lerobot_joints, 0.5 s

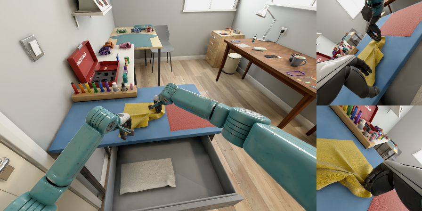R joints 71 12 -73 53 41 -53 38, 666 -87 872, 1 -1 -100, 98 18 0, 0, tips 16 44 122, 21 56 124, 4 56 123. L joints 38 12 -37 101 14 -85 27, 529 82 894, -1 0 -100, -97 23 1, 45, tips 15 -17 124, 21 -77 125, 4 -77 125. Torso joints 329. Base. Head -8 42. Camera 144 -11 1391, 73 -10 -67, -14 -99 0
{"right_j1.pos": 71.1, "right_j2.pos": 11.6, "right_j3.pos": -73.0, "right_j4.pos": 53.5, "right_j5.pos": 41.3, "right_j6.pos": -52.9, "right_j7.pos": 37.8, "right_grip.pos": 0, "right_thumb_x.pos": 16.2, "right_thumb_y.pos": 44.1, "right_thumb_z.pos": 121.6, "right_index_x.pos": 21.1, "right_index_y.pos": 55.8, "right_index_z.pos": 124.3, "right_middle_x.pos": 3.9, "right_middle_y.pos": 55.9, "right_middle_z.pos": 123.2, "left_j1.pos": 37.9, "left_j2.pos": 12.5, "left_j3.pos": -37.1, "left_j4.pos": 100.5, "left_j5.pos": 13.5, "left_j6.pos": -84.8, "left_j7.pos": 26.9, "left_grip.pos": 47, "left_thumb_x.pos": 15.1, "left_thumb_y.pos": -16.6, "left_thumb_z.pos": 124.1, "left_index_x.pos": 21.1, "left_index_y.pos": -76.5, "left_index_z.pos": 125.2, "left_middle_x.pos": 4.3, "left_middle_y.pos": -77.5, "left_middle_z.pos": 125.4, "t1.pos": 328.8, "forward.pos": 0.0, "left.pos": 0.0, "turn_left.pos": 0.0, "pan.pos": -8.0, "tilt.pos": 42.1}

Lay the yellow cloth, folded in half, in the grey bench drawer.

{"right_j1.pos": 71.1, "right_j2.pos": 11.7, "right_j3.pos": -73.0, "right_j4.pos": 53.6, "right_j5.pos": 41.3, "right_j6.pos": -53.0, "right_j7.pos": 37.8, "right_grip.pos": 0, "right_thumb_x.pos": 17.3, "right_thumb_y.pos": 54.6, "right_thumb_z.pos": 117.3, "right_index_x.pos": 20.3, "right_index_y.pos": 45.6, "right_index_z.pos": 120.2, "right_middle_x.pos": 4.2, "right_middle_y.pos": 54.6, "right_middle_z.pos": 122.3, "left_j1.pos": 54.6, "left_j2.pos": 6.6, "left_j3.pos": -38.5, "left_j4.pos": 67.9, "left_j5.pos": 20.3, "left_j6.pos": -69.6, "left_j7.pos": 20.3, "left_grip.pos": 48, "left_thumb_x.pos": 15.2, "left_thumb_y.pos": -17.1, "left_thumb_z.pos": 124.1, "left_index_x.pos": 21.1, "left_index_y.pos": -76.6, "left_index_z.pos": 125.2, "left_middle_x.pos": 4.3, "left_middle_y.pos": -77.6, "left_middle_z.pos": 125.3, "t1.pos": 328.5, "forward.pos": 0.1, "left.pos": -0.2, "turn_left.pos": 0.0, "pan.pos": -8.2, "tilt.pos": 42.1}
